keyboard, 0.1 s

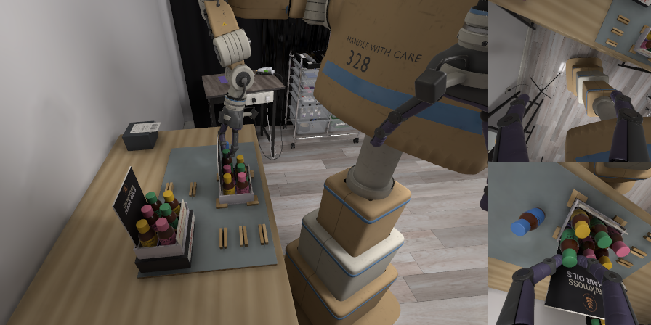R -77 452 618, -23 97 -11, 49 1 -87, 18, tips 0 -18 146, 0 17 147. L 233 215 248, 0 100 0, -47 0 88, 126, tips 0 75 146, 0 -74 147. Base. Camera 591, -3 63 78, 100 4 0

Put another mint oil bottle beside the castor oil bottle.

R> f7 x14
